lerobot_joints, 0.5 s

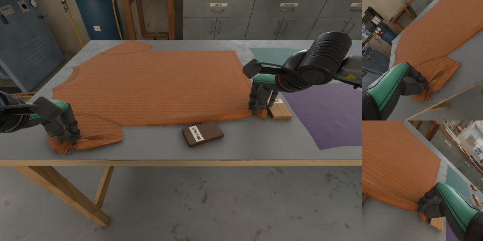R joints 106 63 -85 115 -120 71 -124, 588 -213 817, -1 0 -100, 100 0 -1, 0, tips 15 39 125, 21 53 126, 5 51 126, -12 47 122, -28 49 110. L joints 98 88 -78 138 61 -69 56, 480 266 817, 0 0 -100, -100 -1 0, 0, tips 16 -41 126, 22 -54 127, 5 -48 126, -12 -46 122, -28 -49 110. Torso joints 106. Base. Head 0 27. Camera 231 0 1132, 70 0 -72, 0 -100 0
{"right_j1.pos": 105.8, "right_j2.pos": 62.9, "right_j3.pos": -85.0, "right_j4.pos": 114.9, "right_j5.pos": -120.2, "right_j6.pos": 70.8, "right_j7.pos": -123.6, "right_grip.pos": 0, "right_thumb_x.pos": 15.4, "right_thumb_y.pos": 38.7, "right_thumb_z.pos": 125.2, "right_index_x.pos": 21.2, "right_index_y.pos": 53.0, "right_index_z.pos": 126.4, "right_middle_x.pos": 5.4, "right_middle_y.pos": 50.9, "right_middle_z.pos": 125.6, "right_ring_x.pos": -12.4, "right_ring_y.pos": 47.5, "right_ring_z.pos": 122.0, "right_little_x.pos": -27.8, "right_little_y.pos": 49.2, "right_little_z.pos": 109.6, "left_j1.pos": 98.4, "left_j2.pos": 87.5, "left_j3.pos": -77.6, "left_j4.pos": 137.6, "left_j5.pos": 61.2, "left_j6.pos": -69.2, "left_j7.pos": 55.7, "left_grip.pos": 0, "left_thumb_x.pos": 16.4, "left_thumb_y.pos": -41.1, "left_thumb_z.pos": 125.8, "left_index_x.pos": 22.4, "left_index_y.pos": -53.7, "left_index_z.pos": 126.7, "left_middle_x.pos": 4.7, "left_middle_y.pos": -48.0, "left_middle_z.pos": 126.2, "left_ring_x.pos": -12.4, "left_ring_y.pos": -46.5, "left_ring_z.pos": 121.9, "left_little_x.pos": -28.0, "left_little_y.pos": -48.7, "left_little_z.pos": 109.6, "t1.pos": 106.1, "forward.pos": 0.0, "left.pos": 0.0, "turn_left.pos": 0.0, "pan.pos": 0.0, "tilt.pos": 26.9}

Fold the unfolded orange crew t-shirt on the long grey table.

{"right_j1.pos": 108.9, "right_j2.pos": 62.5, "right_j3.pos": -85.3, "right_j4.pos": 114.2, "right_j5.pos": -117.4, "right_j6.pos": 72.3, "right_j7.pos": -124.7, "right_grip.pos": 0, "right_thumb_x.pos": 21.2, "right_thumb_y.pos": 84.5, "right_thumb_z.pos": 96.8, "right_index_x.pos": 18.4, "right_index_y.pos": 25.5, "right_index_z.pos": 111.7, "right_middle_x.pos": 4.7, "right_middle_y.pos": 37.8, "right_middle_z.pos": 118.1, "right_ring_x.pos": -12.4, "right_ring_y.pos": 48.3, "right_ring_z.pos": 122.0, "right_little_x.pos": -27.7, "right_little_y.pos": 49.5, "right_little_z.pos": 109.6, "left_j1.pos": 100.2, "left_j2.pos": 87.1, "left_j3.pos": -75.3, "left_j4.pos": 137.0, "left_j5.pos": 64.8, "left_j6.pos": -71.7, "left_j7.pos": 54.2, "left_grip.pos": 0, "left_thumb_x.pos": 21.4, "left_thumb_y.pos": -89.4, "left_thumb_z.pos": 97.1, "left_index_x.pos": 17.7, "left_index_y.pos": -25.3, "left_index_z.pos": 112.3, "left_middle_x.pos": 5.0, "left_middle_y.pos": -34.2, "left_middle_z.pos": 118.1, "left_ring_x.pos": -12.4, "left_ring_y.pos": -47.2, "left_ring_z.pos": 121.9, "left_little_x.pos": -27.9, "left_little_y.pos": -49.2, "left_little_z.pos": 109.6, "t1.pos": 106.7, "forward.pos": 0.0, "left.pos": 0.1, "turn_left.pos": 0.0, "pan.pos": 0.0, "tilt.pos": 26.9}
